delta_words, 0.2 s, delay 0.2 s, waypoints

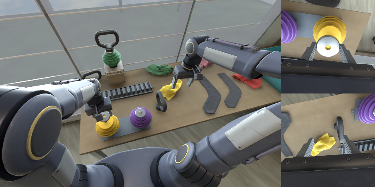R 213 475 411, -1 100 -1, -98 -1 -18, 76. L -190 561 277, 0 100 0, -95 0 -30, 62. Base. Camera 757, 0 80 60, 100 0 0

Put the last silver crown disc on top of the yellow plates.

R away 1 tipaway 1 L left 4 down 15 near 3 cw 1 close 10 B500500500
